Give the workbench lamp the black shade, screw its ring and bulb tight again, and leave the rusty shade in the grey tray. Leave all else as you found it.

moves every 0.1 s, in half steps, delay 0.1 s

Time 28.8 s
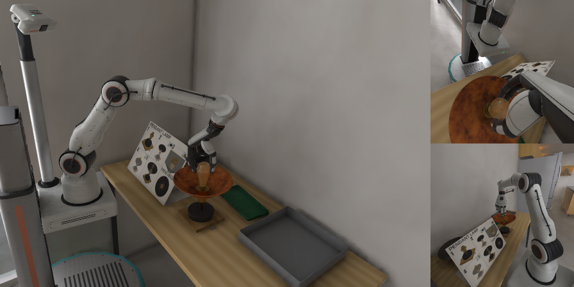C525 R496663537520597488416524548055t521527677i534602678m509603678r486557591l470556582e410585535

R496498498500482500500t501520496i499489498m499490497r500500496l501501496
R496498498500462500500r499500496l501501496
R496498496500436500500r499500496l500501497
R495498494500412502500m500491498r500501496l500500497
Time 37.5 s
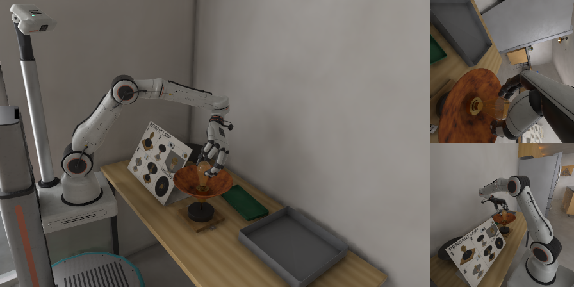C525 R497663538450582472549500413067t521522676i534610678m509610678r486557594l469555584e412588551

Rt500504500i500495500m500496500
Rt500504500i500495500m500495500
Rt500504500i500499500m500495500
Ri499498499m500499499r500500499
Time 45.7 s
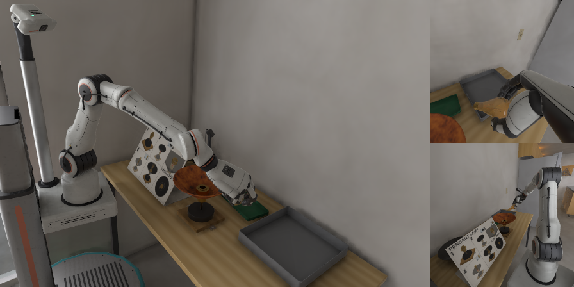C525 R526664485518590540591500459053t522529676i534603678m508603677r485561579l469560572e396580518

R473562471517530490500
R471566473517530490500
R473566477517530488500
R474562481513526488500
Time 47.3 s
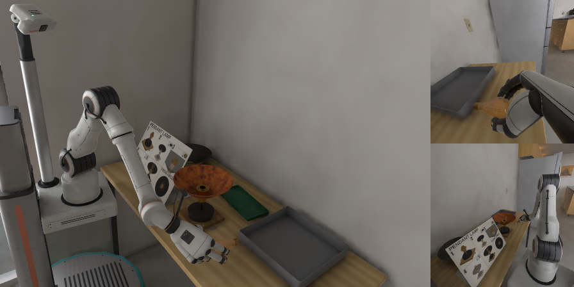C525 R514711473555570544562500422053t522529676i534603678m508603677r485561579l469560572e404588506

hold
R498498500
R498500500
R498508500t501519497
R498516500
R498520500
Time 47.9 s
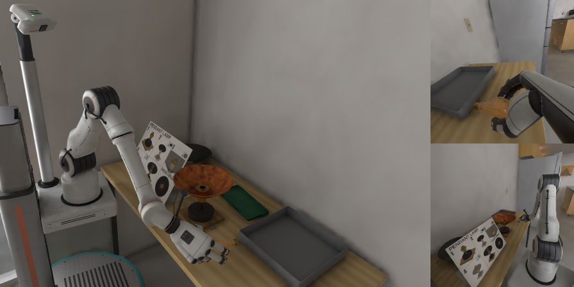C525 R514713473555571544562500422053t522529676i534603678m508603677r485561579l469560572e405589505

R500520500
R500518500
R498518500
hold
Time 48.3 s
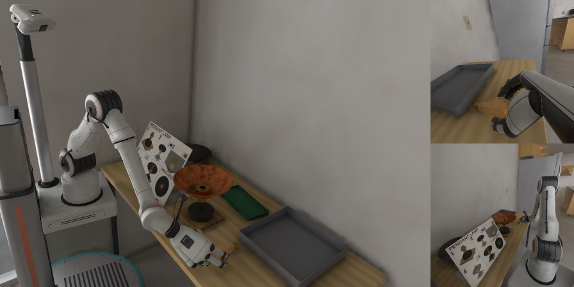C525 R514717473555571544562501422053t522529676i534603678m508603677r485561579l469560572e408591503

hold
R498498502
hold
Rt500513498i499493499m500494499
Rt500504500i500498500m500498500
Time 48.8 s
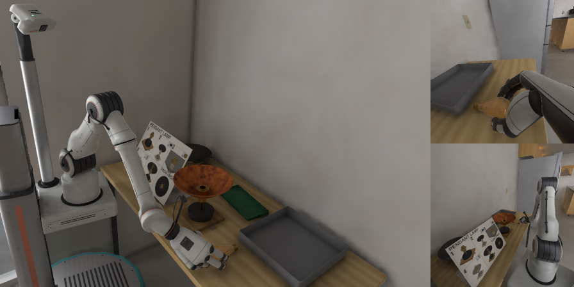C525 R514718473555571544562500422053t521529676i534603678m508603677r485561579l469560572e408591503

Rt500499500i500501500m500501500l500500501
R498498500500498500500i500501500m500501500l500500501
Rt501499500i500502500m500502500l501500500
R500498500t500498500i500503500m500502500l501500500
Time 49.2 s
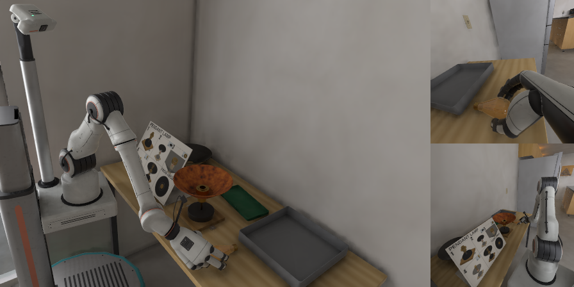C525 R514718473555571545563500422057t521526677i534604678m508605678r485561579l468560572e408591503

R500494500t500494500i500507500m500507500r500499502l501499502
R496478498r501496505l501498505
R489460495r501497509l501496507
R487448493m501501500r500499505l500499504
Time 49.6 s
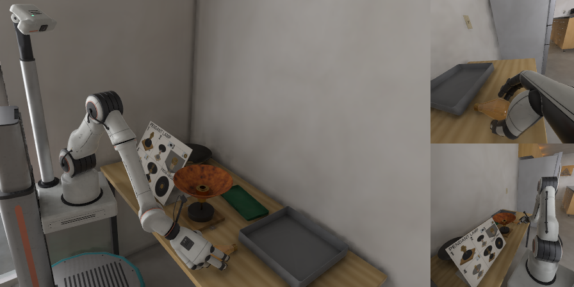C525 R514717473555571545563501422068t521522677i534611678m508611678r486559582l469558575e407590503

R487440495498498502500r500500503l500500502
R486420498496500504500r500500503l501500502
R482404500495500507500l501500502
R483402506493500509500r500500503l501500502
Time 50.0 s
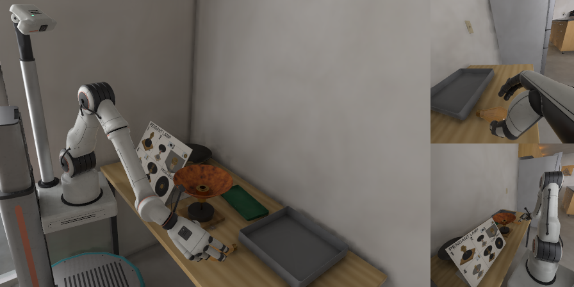C525 R511703471554572544562500422070t521520677i534612678m509612678r486557588l469557580e398584509

R485410512491500511500r500500503l500500502
R487424513491502511500r500500503l500500502
R490438515493502511500l500500502
R492450517495500509500
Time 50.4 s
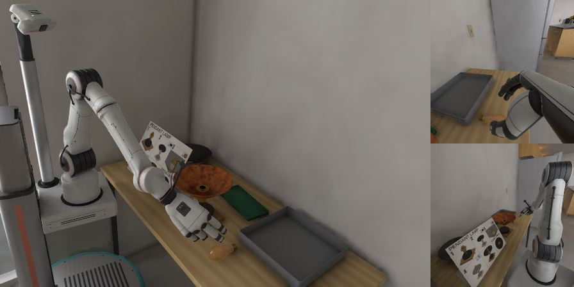C525 R507684473550578538561500421070t521520677i534612678m509612678r486557592l469556582e385576521

R494454517495500509500r500500501l501499501
R492456519493502509500l501499501
R492456521493502509500
R493460523495502509500
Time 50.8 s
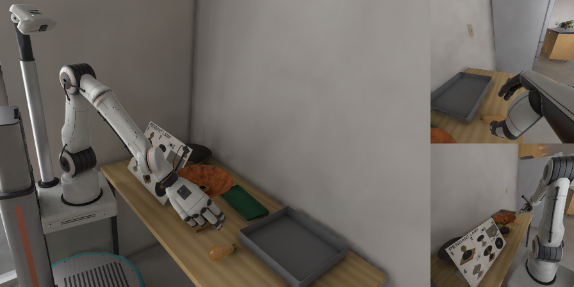C525 R505673476545583533559500419070t521520677i534612678m509612678r486557594l470555584e375574529

R493462525495502509500
R493464527495502509500
R493464529495502509500
R492466535495504509500
